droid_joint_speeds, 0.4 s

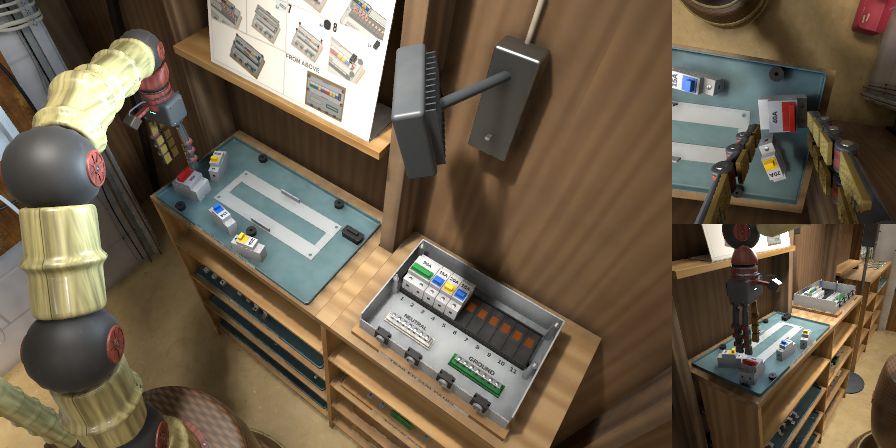R joints -37 17 19 73 0 72 30, 542 384 128, 0 0 -100, -11 99 0, 55. Torso joints 14. Base. Camera 65 -386 919, 51 35 -79, 55 -84 -1

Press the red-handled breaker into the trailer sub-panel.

[0.00, 0.00, 0.01, 0.01, 0.00, -0.02, 0.00, 0.58, 0.000, 0.000, 0.000, 0.000]
